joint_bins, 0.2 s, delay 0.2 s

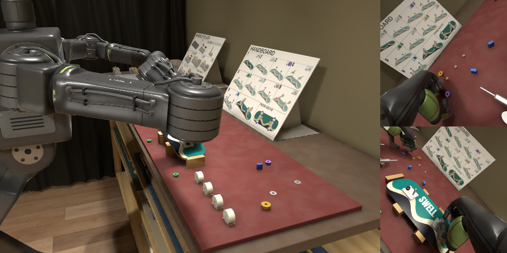R joints 82 37 -87 130 49 -83 77, 405 -56 80, -1 0 -100, 95 30 -1, 3, tips 17 33 107, 19 58 108, 6 44 64, -10 42 58, -22 41 52. L joints 80 68 -90 104 72 -46 19, 514 294 31, 0 0 -100, -92 39 0, 12, tips 17 -28 106, 17 -67 107, 6 -43 75, -10 -40 66, -21 -39 60. Torso joints 401. Base. Camera 136 -851 425, 31 88 -36, 94 -34 -1

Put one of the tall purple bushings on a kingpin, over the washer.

125 128 126 128 124 129 129 0 128 128 128 128 128 128 128 128 130 128 128 129 128 128 129 124 125 127 125 125 132 130 32 128 128 128 128 128 128 128 128 128 128 128 128 128 128 128 128 128 128 128
